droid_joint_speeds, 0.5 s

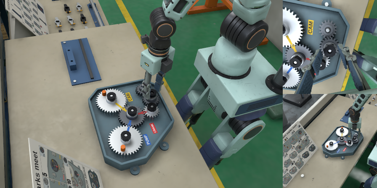R joints -12 9 -19 146 6 26 -127, 298 -32 101, 0 -1 -100, -91 -42 0, 45. Torso joints 405. Base. Camera 605 551 828, -27 -60 -75, -94 34 7

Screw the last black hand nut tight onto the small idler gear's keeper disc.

[0.00, 0.00, 0.00, 0.00, 0.00, 0.00, 0.00, 0.71, 0.000, 0.000, 0.000, 0.000]
